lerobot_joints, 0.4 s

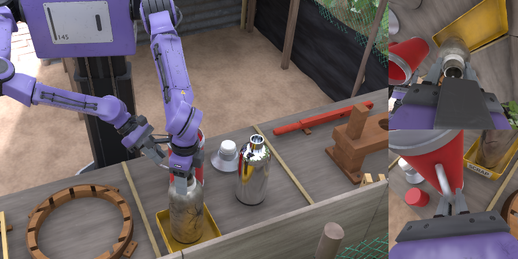R joints 77 -1 71 84 29 38 45, 452 239 108, 34 66 -67, 89 -46 0, 15. L joints 116 2 -11 48 32 -80 81, 661 314 232, 0 0 -100, 93 -37 0, 53. Torso joints 803. Camera 1413 300 1110, -73 4 -68, 6 100 -1
{"right_j1.pos": 77.3, "right_j2.pos": -1.5, "right_j3.pos": 70.9, "right_j4.pos": 84.2, "right_j5.pos": 29.3, "right_j6.pos": 37.5, "right_j7.pos": 44.6, "right_grip.pos": 15, "left_j1.pos": 115.8, "left_j2.pos": 2.1, "left_j3.pos": -10.7, "left_j4.pos": 48.3, "left_j5.pos": 32.4, "left_j6.pos": -80.3, "left_j7.pos": 80.9, "left_grip.pos": 56, "t1.pos": 803.4}

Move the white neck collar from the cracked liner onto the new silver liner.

{"right_j1.pos": 77.4, "right_j2.pos": -1.5, "right_j3.pos": 70.9, "right_j4.pos": 84.1, "right_j5.pos": 29.4, "right_j6.pos": 37.5, "right_j7.pos": 44.5, "right_grip.pos": 0, "left_j1.pos": 119.5, "left_j2.pos": 2.4, "left_j3.pos": -10.4, "left_j4.pos": 47.8, "left_j5.pos": 33.2, "left_j6.pos": -85.5, "left_j7.pos": 83.1, "left_grip.pos": 51, "t1.pos": 803.4}
